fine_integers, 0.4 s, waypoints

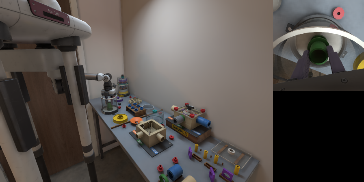R 577 -116 73, 0 0 -100, -16 -99 0, 36. Base. Camera -359 -486 491, 94 13 -31, 13 -99 -2
57712,-11600,7334,-31289,2465,-40,3595,0,0,0

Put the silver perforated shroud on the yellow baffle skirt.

57702,-11602,7599,-31290,2463,-30,5095,-2,-2,0
